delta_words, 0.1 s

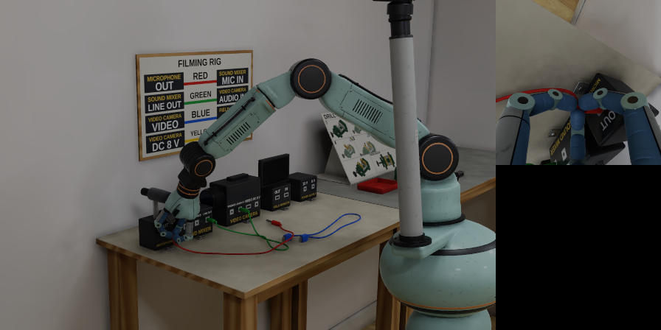R -201 563 1642, -30 92 27, -65 -40 64, 4, tips 0 -10 133, 9 4 133, -9 4 133. Base. Camera 603, 0 21 98, 100 0 0

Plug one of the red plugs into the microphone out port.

R left 8 up 1 away 8 tipaway 0 open 1t500499501i495508499m504502498 B500500500
